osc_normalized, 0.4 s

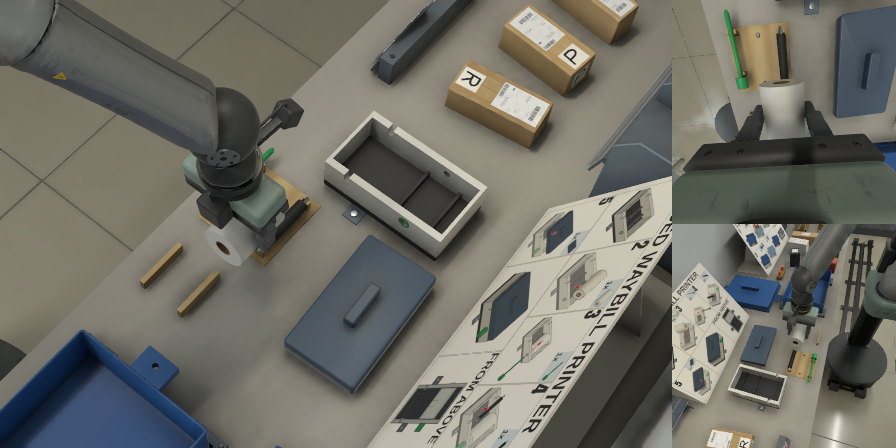R 375 -351 104, 10 -2 -99, 0 -100 2, 55. Base. Camera -92 -783 1245, 41 27 -87, 62 -78 5

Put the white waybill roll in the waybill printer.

[0.530, -0.322, -0.010, -0.018, -0.006, 0.001, 0.18, 0.000, 0.000, 0.000]
